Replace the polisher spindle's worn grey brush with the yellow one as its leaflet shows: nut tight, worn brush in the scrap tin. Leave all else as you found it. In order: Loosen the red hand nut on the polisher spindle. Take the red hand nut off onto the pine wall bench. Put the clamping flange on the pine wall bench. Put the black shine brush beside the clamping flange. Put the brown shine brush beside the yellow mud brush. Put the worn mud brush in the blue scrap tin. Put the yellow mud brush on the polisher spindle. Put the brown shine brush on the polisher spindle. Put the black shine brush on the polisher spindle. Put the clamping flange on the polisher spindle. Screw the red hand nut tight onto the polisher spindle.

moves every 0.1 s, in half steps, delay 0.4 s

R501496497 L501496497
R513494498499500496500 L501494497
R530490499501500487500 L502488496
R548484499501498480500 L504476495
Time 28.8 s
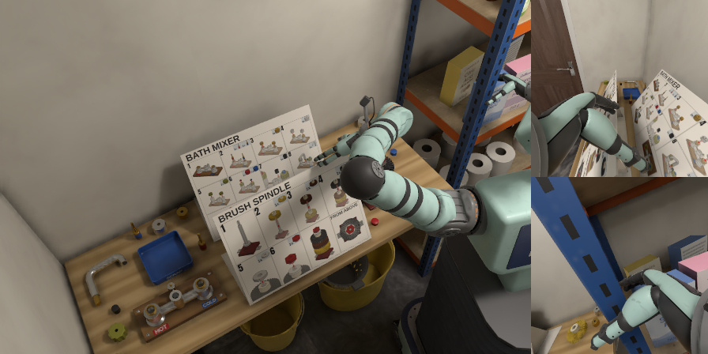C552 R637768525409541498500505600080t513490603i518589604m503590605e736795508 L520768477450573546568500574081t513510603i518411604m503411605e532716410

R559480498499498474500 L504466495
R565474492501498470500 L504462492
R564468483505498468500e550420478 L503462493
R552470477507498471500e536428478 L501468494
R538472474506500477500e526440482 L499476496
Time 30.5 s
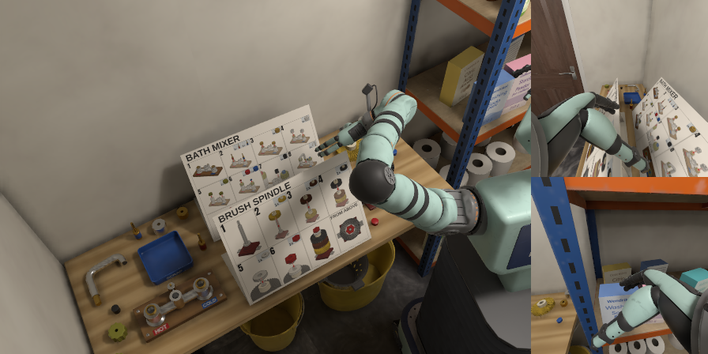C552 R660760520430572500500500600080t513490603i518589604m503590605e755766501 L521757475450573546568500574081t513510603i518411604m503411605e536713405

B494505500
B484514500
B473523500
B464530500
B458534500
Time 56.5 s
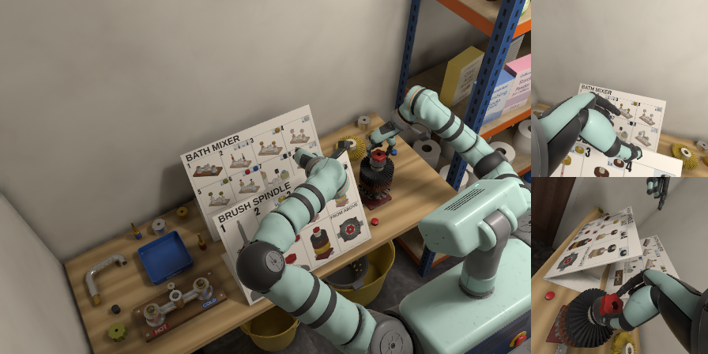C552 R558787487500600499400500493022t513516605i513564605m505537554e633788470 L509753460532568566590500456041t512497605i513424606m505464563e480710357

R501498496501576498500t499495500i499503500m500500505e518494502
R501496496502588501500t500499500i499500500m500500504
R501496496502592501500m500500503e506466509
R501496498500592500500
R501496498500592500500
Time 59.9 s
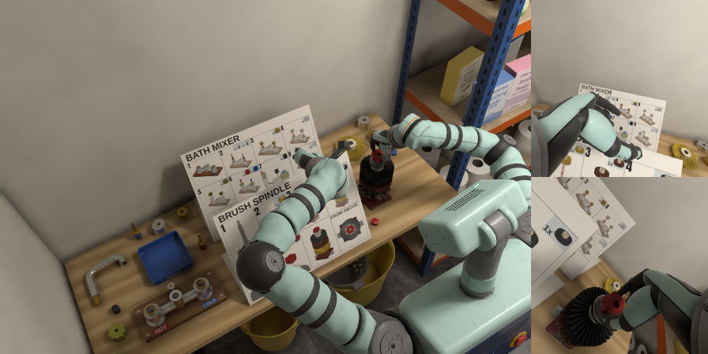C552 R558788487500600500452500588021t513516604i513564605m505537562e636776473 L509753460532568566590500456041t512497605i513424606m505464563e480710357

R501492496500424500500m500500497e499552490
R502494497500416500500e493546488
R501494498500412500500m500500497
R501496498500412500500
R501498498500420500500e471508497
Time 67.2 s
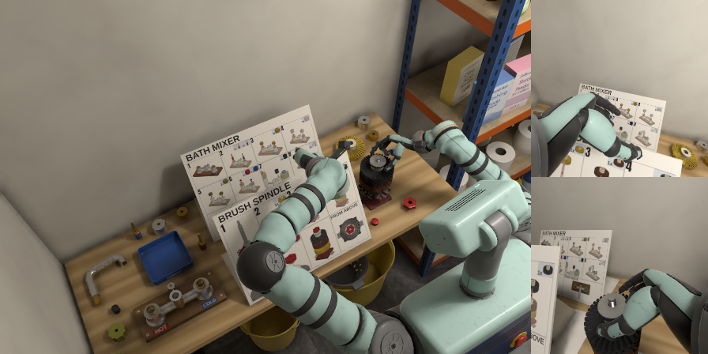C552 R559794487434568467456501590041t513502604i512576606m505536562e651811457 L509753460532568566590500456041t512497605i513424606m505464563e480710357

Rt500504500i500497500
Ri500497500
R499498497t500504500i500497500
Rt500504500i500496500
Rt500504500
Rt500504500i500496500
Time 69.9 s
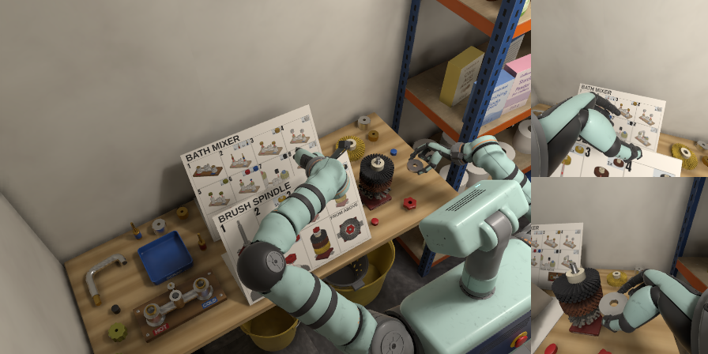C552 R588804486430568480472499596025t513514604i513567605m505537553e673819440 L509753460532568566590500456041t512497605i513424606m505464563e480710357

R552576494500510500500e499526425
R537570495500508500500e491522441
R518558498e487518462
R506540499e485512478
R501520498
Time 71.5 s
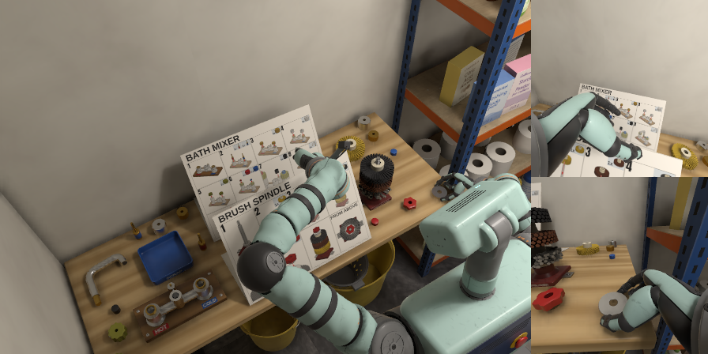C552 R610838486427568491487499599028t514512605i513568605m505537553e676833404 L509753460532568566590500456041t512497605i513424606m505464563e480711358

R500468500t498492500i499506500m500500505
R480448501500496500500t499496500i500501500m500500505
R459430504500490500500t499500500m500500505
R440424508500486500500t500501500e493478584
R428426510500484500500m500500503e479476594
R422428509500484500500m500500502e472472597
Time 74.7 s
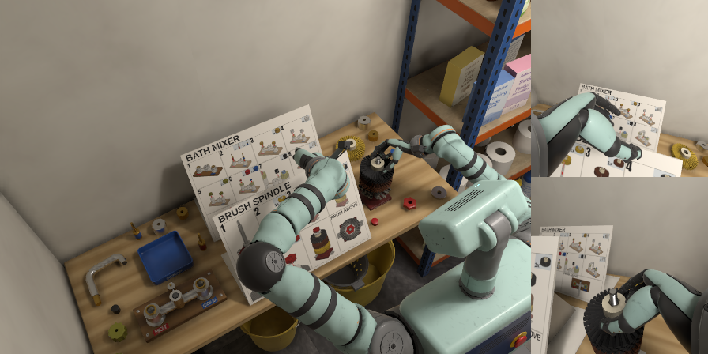C552 R558798487435569468456500590029t513510605i513567606m505537562e651814455 L509753460532568566590500456041t512497605i513424606m505464563e480710357

Rt500505500
Rt500505500
Rt500505499i500492499m500500499
Rt500509498i501486497m500500497
R500494500t501512497i502483496
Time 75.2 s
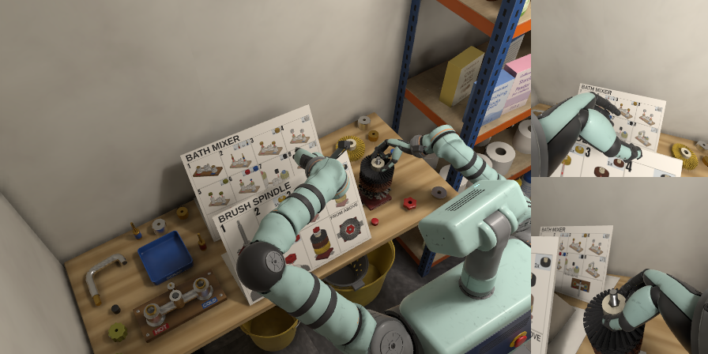C552 R558798487435569468456500590022t513516605i513564606m505537562e650814455 L509753460532568566590500456041t512497605i513424606m505464563e480710357

R501482498t501513497m500500497
R502466497t501515497i502484497m500500497
R502450497t501516497
R501438498t501517496i501483496m500500497e490464527
R501436498t502519496i502481495
R506438499t502520495m500500497
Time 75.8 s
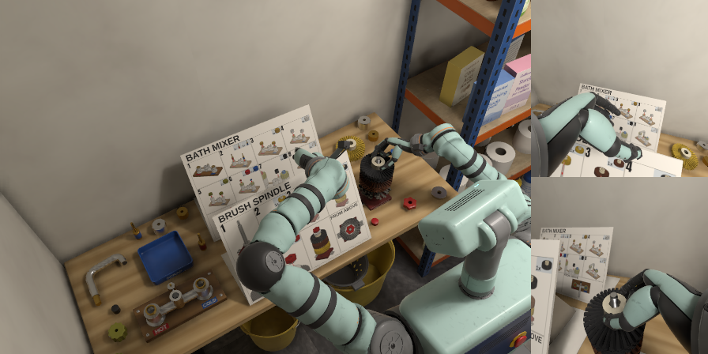C552 R558795487435569468456500590019t513517604i513561605m505537559e650812457 L509753460532568566590500456041t512497605i513424606m505464563e480710357

R528446509499504502500
R554462519499506502500t502519495i502480494m500500498
R574492525500508500500m500501498e548502486
R582520528500512500500e551524469
R577544525500512500500e549538458
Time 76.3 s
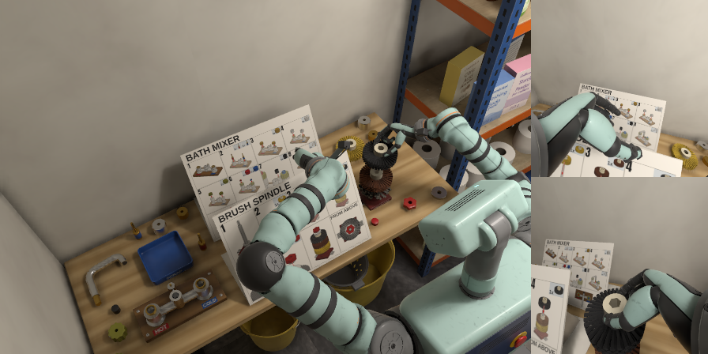C552 R561779488434568468457501590019t513517604i514561606m505537555e651801463 L509753460532568566590500456041t512497605i513424606m505464563e480710357

R569560522500512500500e542548451
R557574519501514498500e531556446
R547584516501514498500e521558442
R538588511500512500500e511560440
R531590508500510500500e502558439
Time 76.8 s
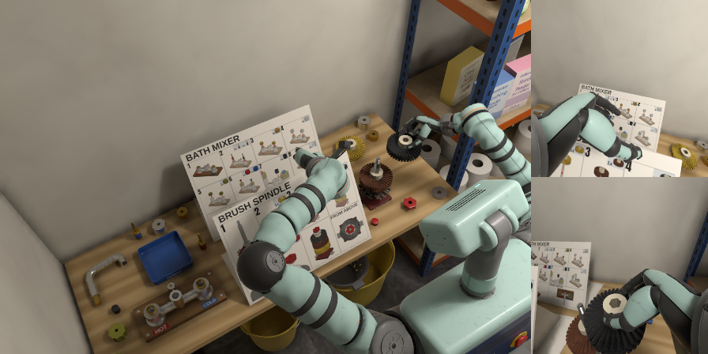C552 R579785495431568474465501594019t513517604i513560605m505538553e663805457 L509753460532568566590500456041t512497605i513424606m505464563e480710357

R524592507501510498500e495554439
R519592503499510497500e489548440
R514584500499508497500e486542448
R508572498500506500500
R503556499
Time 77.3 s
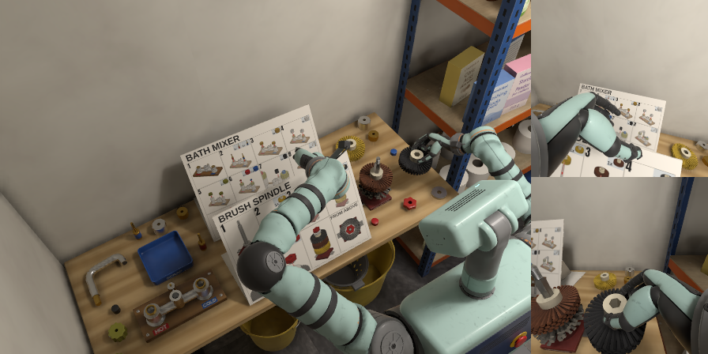C552 R590809500429568482476500597019t513517604i513560605m505538553e668821441 L509753460532568566590500456041t512497605i513424606m505464563e480711357

R501538498
R501518498
R501502498501500498500
R499498497
hold
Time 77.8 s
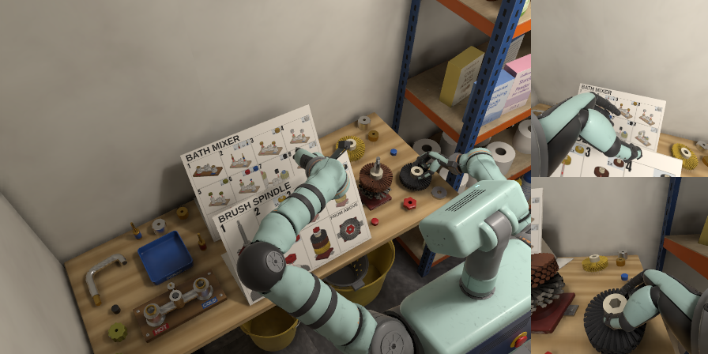C552 R593829501428568486481501598019t513517604i513560605m505538553e666831428 L509753460532568566590500456041t512497605i513424606m505464563e480710357

Rt501515497i501486497
Rt500505499i500495499
R501496498t500499500i500501500
Rt500499500i500501500
R499498497t500498500i500501500
R499496497t500498500i500502500
R501490498t500495500i500506500m500500501
R503474499t500492500i501510500m500499505
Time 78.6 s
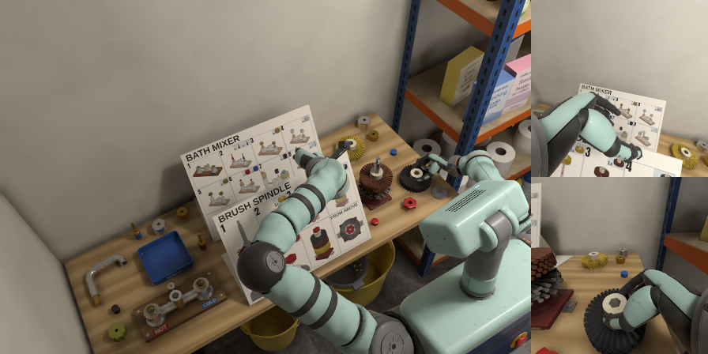C552 R593831501428568486481500598022t513515605i513562605m505538553e666831427 L509753460532568566590500456041t512497605i513424606m505464563e480710357

R501460498i501508500m500498506
R482444491500494500500t500496500i500504500m500499506
R458430484500486500500m500500505e489476550
R438428478499482502500e474474557
R424434474499478502500e466472559
R419440473502478501500m500500501e459472559
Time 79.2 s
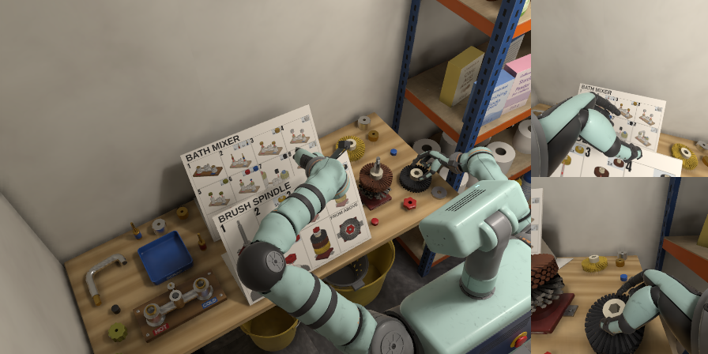C552 R594826501428568486481501598033t513508605i513571606m505537557e667830429 L509753460532568566590500456041t512497605i513424606m505464563e480710357

R421448471502480501500m500500501e453474553
R423468468499482502500e450486536
R430490468499488502500e449500519
R446508474e460510502
R463514480502498501500e471514493
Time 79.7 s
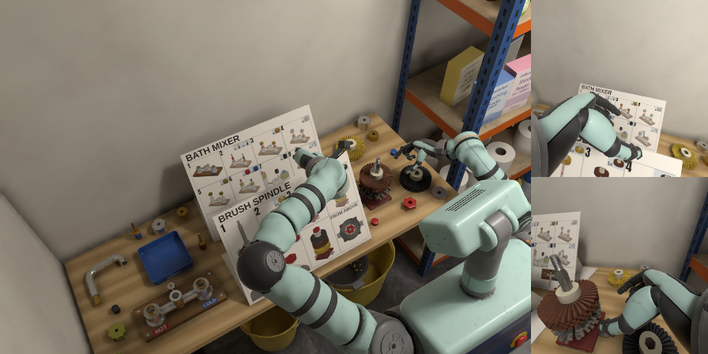C552 R574808494432568473463500593034t513507605i513572606m505536562e658821446 L509753460532568566590500456041t512497605i513424606m505464563e480710357

R482508488
R494504494500500500500
hold
hold
hold
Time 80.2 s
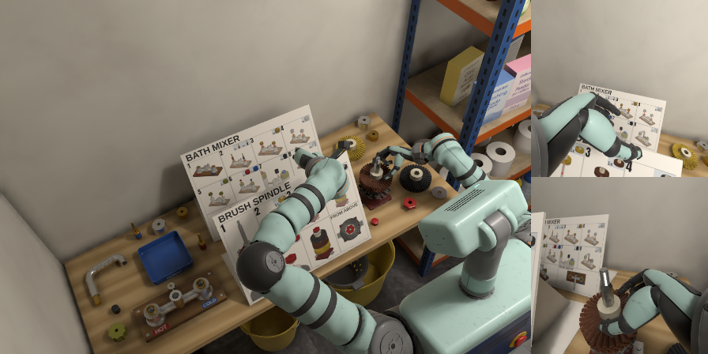C552 R560808488434568468456500590034t513507605i513572606m505537562e649822448 L509753460532568566590500456041t512497605i513424606m505464563e480710357

hold
R499496497t500503500i500498500
Rt500505500i500496500
R499496497502500501500i500496500
R498498499t500504500i500496500
Rt500504500i500495500
R499498497i500495500
Rt499504500i500495500
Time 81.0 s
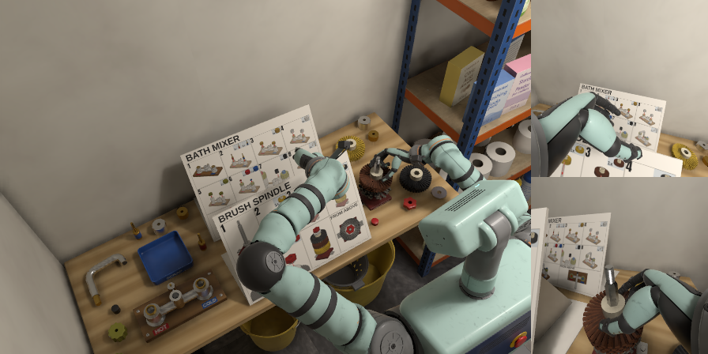C552 R559809487434568468456500590032t513509605i513570606m505537562e648823447 L509753460532568566590500456041t512497605i513424606m505464563e480710357

Rt499504500i500494500
R499496497t500504500i500497500
Rt500503499i500496499
Rt501510498i501489497m500500498
Rt501517496i502482495m500500497
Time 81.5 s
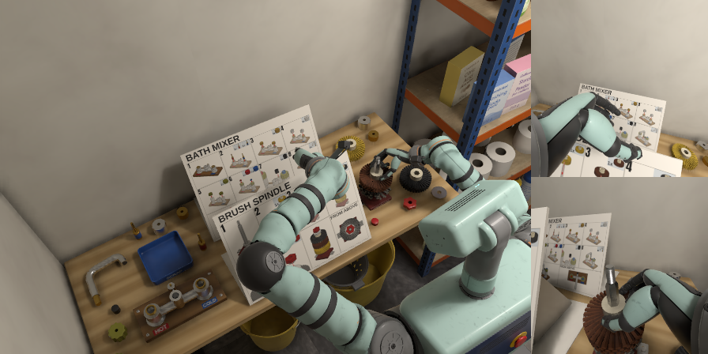C552 R558809487434568468456500590023t513514605i513564606m505537562e648823447 L509753460532568566590500456041t512497605i513424606m505464563e480710357

R501494498t502519496i503481495 Lt500499500i500501500
R502478497t502519496i503481495m500500497 Lt500497500i500503500
R502464497m500500497
R499472497 Lt500497500i500503500e494508506
R499486497m500500497 Lt500499500i500501500e487518508
R501486498 L506498499500498500500t500493500i500507500m500500498e488518514
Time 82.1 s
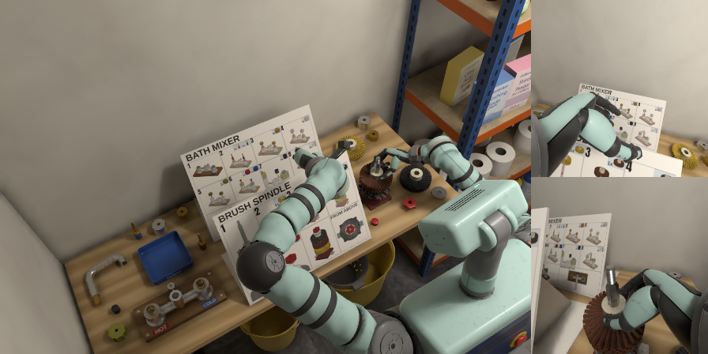C552 R558808487434568468456500590019t513517604i513561605m505537560e648823447 L509753460532568566590500456040t512497605i513424606m505464563e480710357

R502464497 L526498505500496500500t500501500i500499500m500500499e507504529
R501438496m500500498 L549498513497494501500t500493500i500507500m500500499
R502428497 L576500524494490501500t500502500i500498500m500500501
R502426497e488456536 L596500530496486502500
R501426498m500501499e487454534 L603502532496486502500
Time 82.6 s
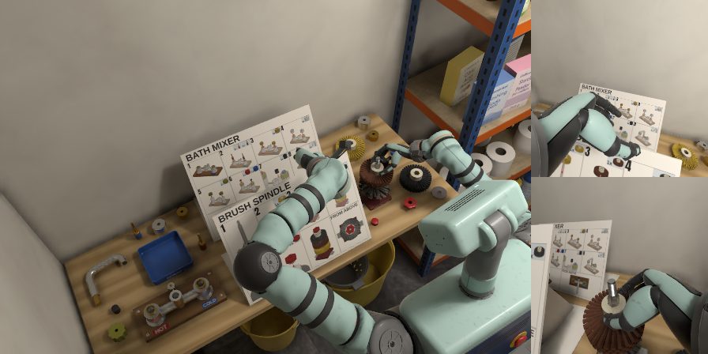C552 R558802487434568468456500590019t513517604i513561605m505537556e648820451 L510753460532568566590500457033t512492605i513430606m505464562e478713359

R503430507e491452532 L605500533494486501500
R510446533500504500500e492460526 L603502532494486501500
R517468562500510500500 L602506531494486501500
R523504578500516500500 L597522531494486501500
R524540580500518500500 L588540527496488502500
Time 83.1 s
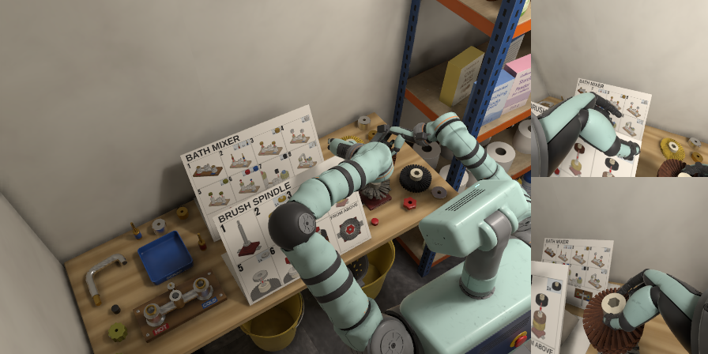C552 R558784487434568468456500590019t513517604i513561605m505537554e647809460 L533754469523571566595500467034t512493605i513429606m505464562e495706376

R520568571502520501500 L564566519499492502500
R516584556502520501500e493554467 L537588510500496500500
R508594542503518499500e492556461 L516598501500498500500
R507600533501518498500e494554458 L502602497
R508604524500518500500e495554456 L498604496
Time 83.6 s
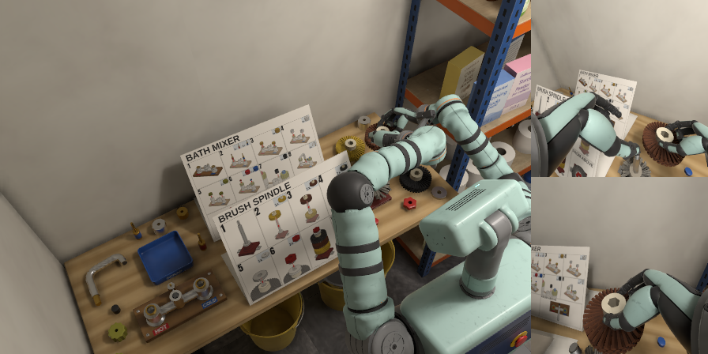C552 R563785506430568475467501594020t513517604i514561605m505538553e646804463 L559762478513575564598500480034t512493605i513429606m505464562e524708394

R508604517500516500500 L499604497e490576544
R505598511503512499500 L501604496e490584544
R503588507503510499500t503518495m500500499 L496602499e497580537
R502566501 L484590506
R499542497 L476574515
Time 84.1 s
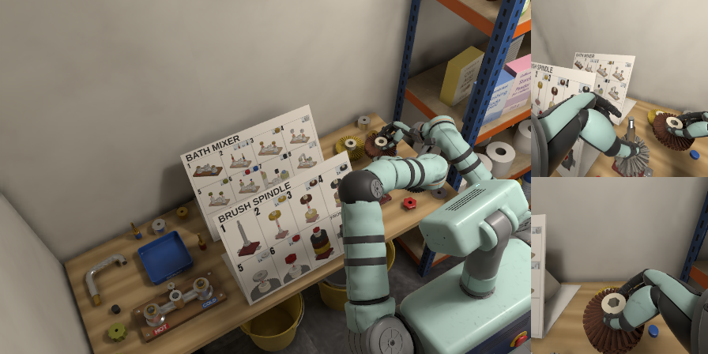C552 R566814518427567488484501599020t513517604i514561605m505538553e645820451 L562793479512576564598500482034t512493605i513429606m505464562e530725407

R499520497 L478552522
R499504497 L485530523
L491514513
L496502502
L498496499
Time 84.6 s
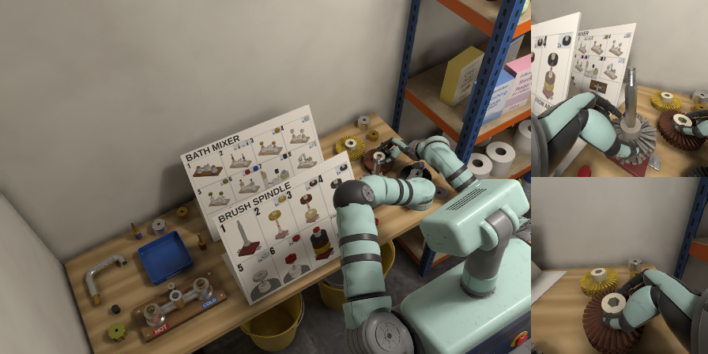C552 R567831520427567491488500599020t514517604i513561605m505538552e645826444 L559816482512576564598500482034t512493605i513429606m505464562e529740414

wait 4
L497496498
R498496496
hold
hold
Li500498500
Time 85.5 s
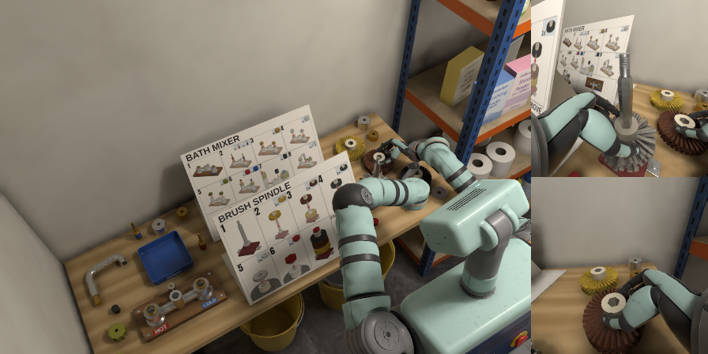C552 R567831520427567491488500599020t514517604i514561605m505538552e645826444 L557819485512575564598500482034t512493605i513429606m505464562e528745415

L499494497t500496500i500502500
hold
L499498497
L499500497t500497500i500503500
Lt500497500i500504500
L500498500t500496500
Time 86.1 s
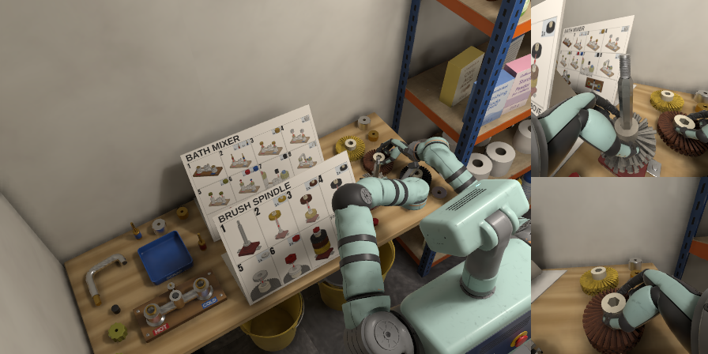C552 R567831519427567491488500599020t514517604i514561605m505538552e644826444 L557819485512575564598500482032t513491605i513429606m505464562e528745415

Li500505500
Lt500496500i500505500
Lt500495500i500506500
Li500507500
Lt500499499i500503499
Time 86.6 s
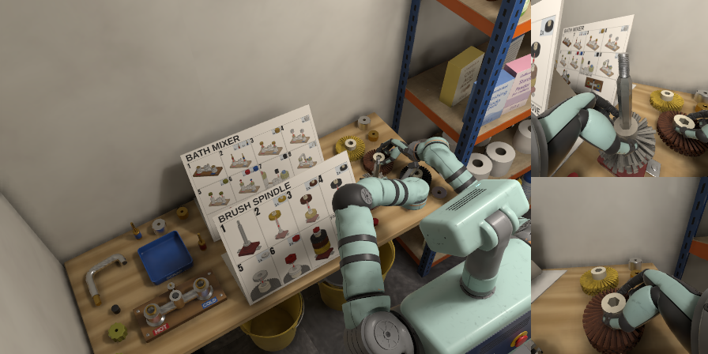C552 R567831519427567491488500599020t514517604i514561605m505538552e644826444 L557819486512575564598500482025t513486605i513434606m505464562e529746415

Lt500493498i501509498m500500499
Lt501485497i502516496m500500497
Lt501480495i502521494
Rt502514498i501485497 L499492497m500500497
Rt500505499i500495499 L499474497m500500497
Rt500499500i500501500 L501454496t502481495
R499496497t500499500 L501438496m500500497
Rt500498500i500502500 L499426497
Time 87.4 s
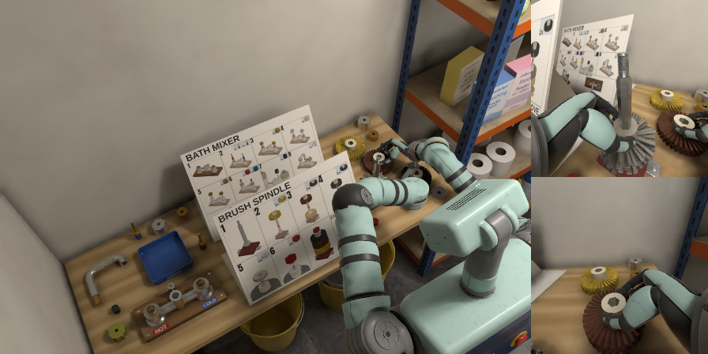C552 R567831519427568491488500599020t514517604i514561605m505538552e644826444 L557819486512576564598500482019t513483604i512439605m505463560e529745415

R499492497t500498500i500502500 L499422494
R501486498t500495500i500506500m500500502 L499422494m500500498
R502474497t500493500i500508500m500499505 L499420497
R503462499t499494500m500498506 L499420497
R488462521499504502500m500499506 L501422496t501481495m500499498
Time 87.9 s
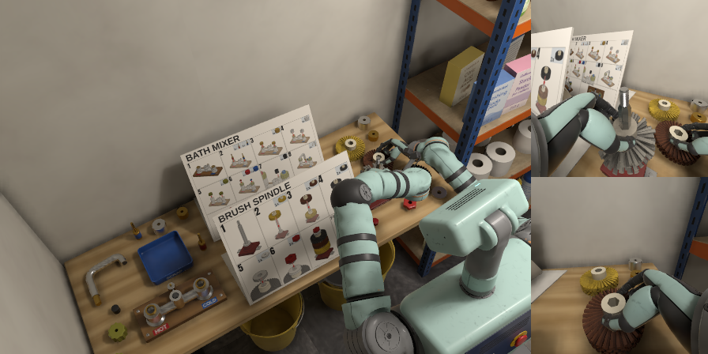C552 R566831520427567491488500599023t514514604i513563605m505538552e644826444 L557807486512575565598500481019t513482604i512439605m505463556e527737412

R471470543498506506500m500500505 L498422496
R457486558499508509500i499500500m500501504 L487414501
R452500562501510510500 L476408501500502500500
R460504550502508508500 L453410495500504500500
R471502533502506504500 L433420489501504498500
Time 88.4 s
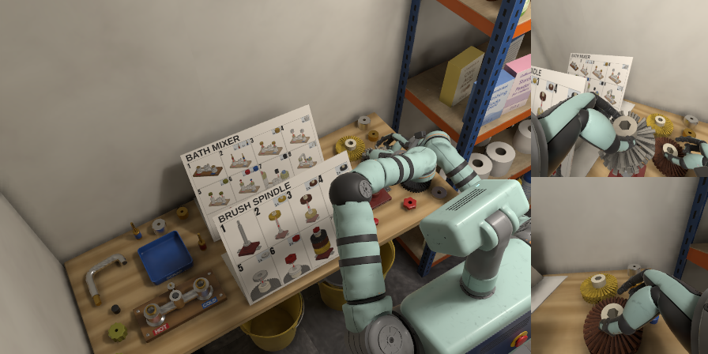C552 R566825522426567492489500599033t513508604i513571605m505536558e643823447 L557786486512575564598500481019t513482604i512439605m505463554e526725407

R483498515502504501500 L417436484
R493496503 L408452480500502500500
L401466475
L401476473
L399484472
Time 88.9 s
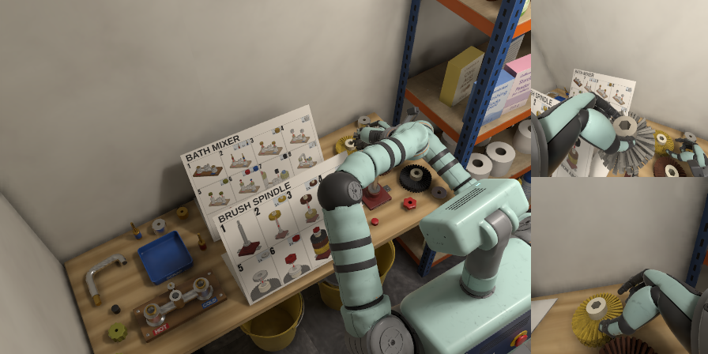C552 R555824537421562496495500600034t513507604i512571605m505537562e631816454 L548763485514575564598499479019t513482604i512439605m505462553e517714398

L397490470499498502500
L398494469499496502500
L399496467500496500500
L401500465500496500500
L401504465500496500500
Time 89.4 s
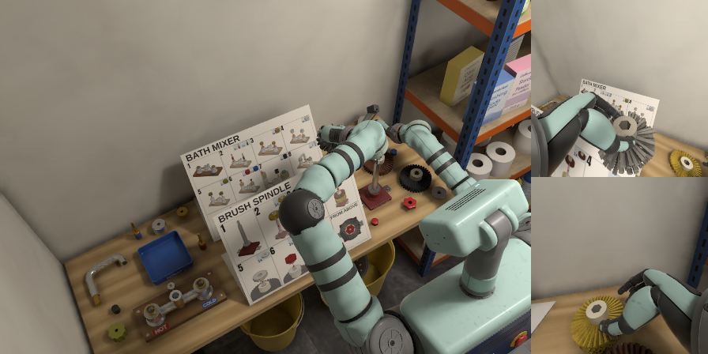C552 R555824537421561497496500600034t513507604i512571605m505537562e630816455 L521755479515575564598499478019t513482604i512439605m505462553e497711384

L402508467500496500500
L402510467500494500500
L402512467502494501500
L403516465499494502500
L403516465499494502500t500481495i504521494
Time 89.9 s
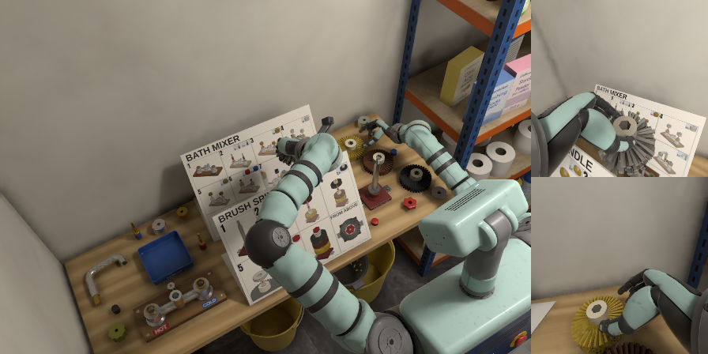C552 R555824537421561497496500600034t513507604i512571605m505537562e630816455 L493755471513575564598499481019t513482604i512439605m505462553e481714370

L403518465500494500500
L406522464500494500500
L406524464502492501500
L406526464502492501500
L409530464500492500500
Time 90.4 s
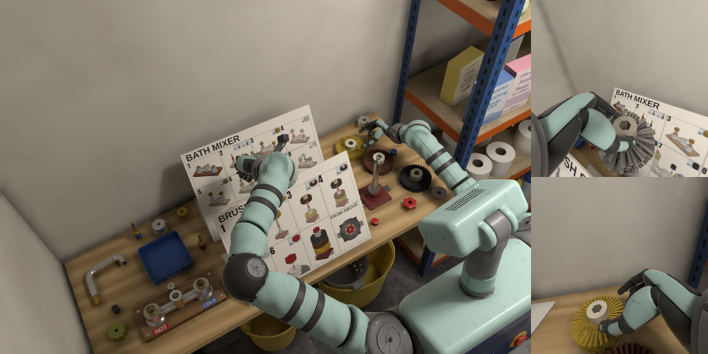C552 R554824537421561497496500600034t513507604i512571605m505537562e630816455 L465760462509576565599500486019t513482604i512439605m505462553e471722357

L411532465500492500500
L412534466500492500500
L412538466500492500500t504482495
L413542464499490502500
L417546466501490503500
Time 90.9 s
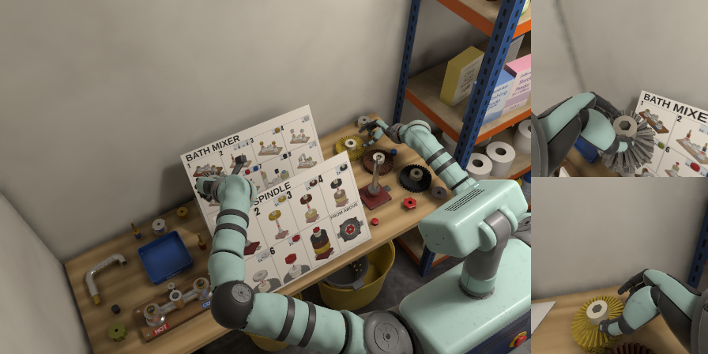C552 R554824537421562497496500600034t513507604i512571605m505537562e630816455 L436769452505575565600499493019t511482604i514439605m505462553e464731346

L421552467502490501500e492524512
L427558469500490500500
L432562472502490501500
L442574476502490501500
L457580481499490502500
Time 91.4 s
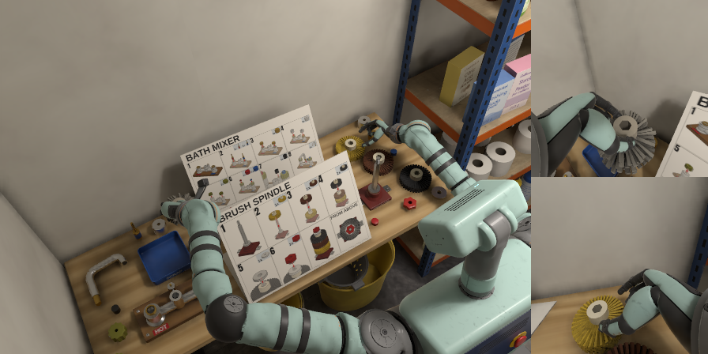C552 R554824537421562497496500600034t513507604i512571605m505537562e630816455 L414780443500576565600500500019t512483604i514439605m505462553e461737344

L476568489499492502500
L493550496
L501524498t503480495i501519494
hold
L506496499
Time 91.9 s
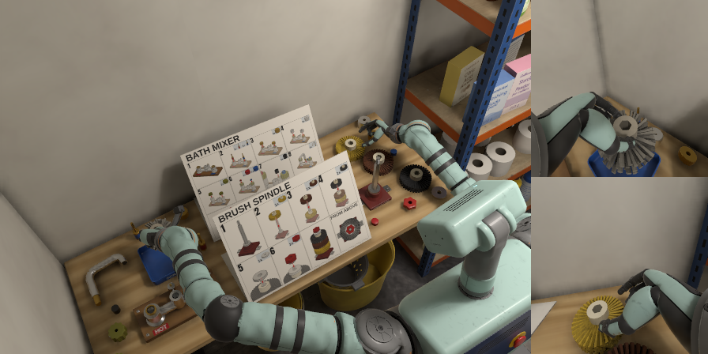C552 R554824537421562497496500600034t513507604i512571605m505537562e630816455 L395803436494576565600500510019t512483604i514439605m505462553e459748349

hold
hold
hold
hold
R504496498 L506496499
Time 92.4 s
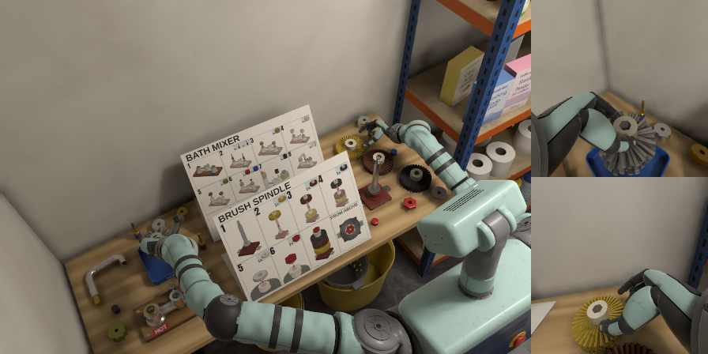C552 R554824537421562497496500600034t513507604i512571605m505537562e630816455 L394808436493576565599500511019t513483604i512440605m505462553e458750350

R506498499 L507496500
hold
L506494499
Lt500481495i503519495
L504496498
R497500498 L504502498
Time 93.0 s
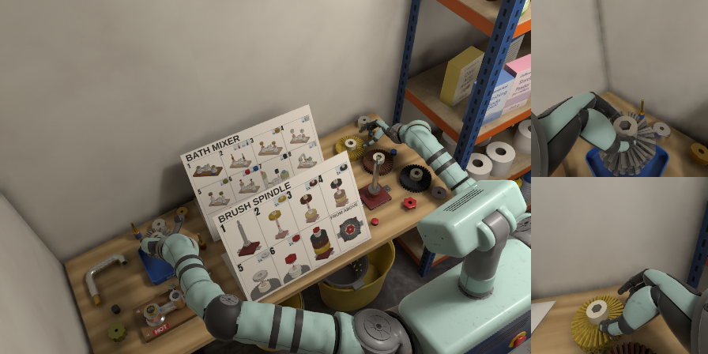C552 R555824537421562497496500600034t513507604i512571605m505537562e630817455 L394808436493576565599500511020t514483604i512440605m505462553e458750350

R481512497499502502500 L504518498
R467522495 L501538498
R463524495500502500500 L501556498
R469518496 L502562497
R485508497 L504558498
L504548498
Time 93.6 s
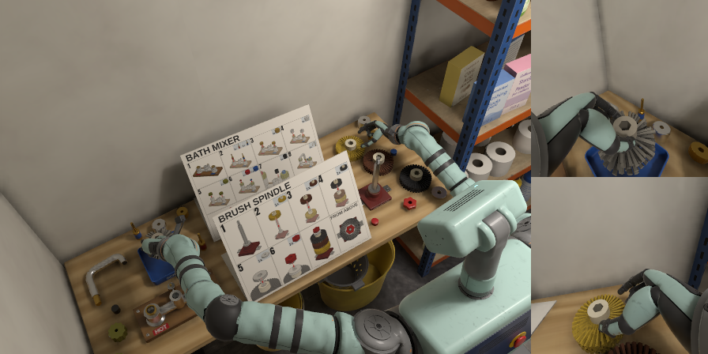C552 R552827537421561497497500600034t513507604i512571605m505537562e627817454 L395811436493576565599500511019t512483604i512440605m505462553e458752351

R504498498 L504536498
L504522498
L504508498
R501496498
hold
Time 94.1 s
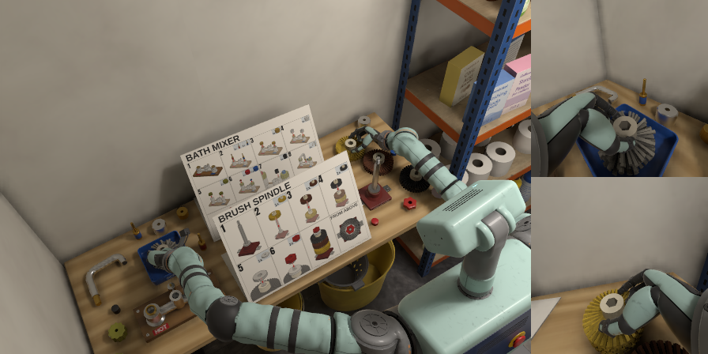C552 R546830537421561498497500600034t513507604i512571605m505537562e624817454 L394826436494576565599500510019t512483604i512440605m505462553e457760354

L503498499
Rt500505500i500495500
R499498497t500506500
R498500499
Rt500504500i501495500
Rt500504500i501495500
